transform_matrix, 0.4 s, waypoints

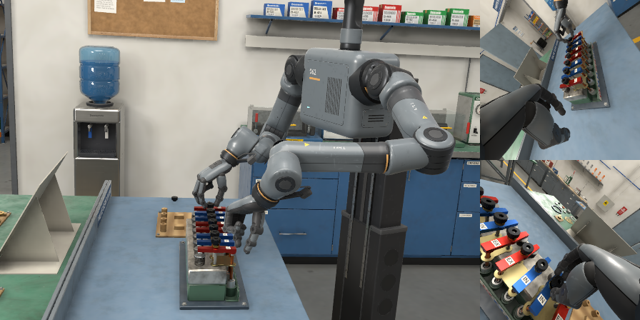R 432 -123 180, 0 -2 -100, 99 -12 0, 23, tips 16 27 123, 25 66 124, 6 66 124, -14 42 56. L 538 299 217, 17 4 -98, -25 97 0, 13, tips 16 -26 123, 25 -67 125, 6 -43 74, -13 -40 67. Base. Camera 1129 1417 719, -44 -87 -23, -89 45 5
right matrix: 0.120 0.993 0.002 0.432 0.993 -0.120 -0.016 -0.123 -0.016 0.004 -1.000 0.180; gripper: 0.023; thumb: 0.016 0.027 0.123; index: 0.025 0.066 0.124; middle: 0.006 0.066 0.124; ring: -0.014 0.042 0.056
left matrix: -0.953 -0.251 0.171 0.538 -0.247 0.968 0.042 0.299 -0.176 -0.002 -0.984 0.217; gripper: 0.013; thumb: 0.016 -0.026 0.123; index: 0.025 -0.067 0.125; middle: 0.006 -0.043 0.074; ring: -0.013 -0.040 0.067
base: 0.000 0.000 0.000

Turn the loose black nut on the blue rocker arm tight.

right matrix: -0.628 0.778 0.003 0.432 0.778 0.628 -0.007 -0.125 -0.007 -0.002 -1.000 0.180; gripper: 0.025; thumb: 0.017 0.026 0.123; index: 0.025 0.067 0.124; middle: 0.006 0.068 0.124; ring: -0.014 0.041 0.062
left matrix: -0.953 -0.251 0.170 0.539 -0.248 0.968 0.043 0.300 -0.175 -0.002 -0.984 0.217; ring: -0.013 -0.040 0.066
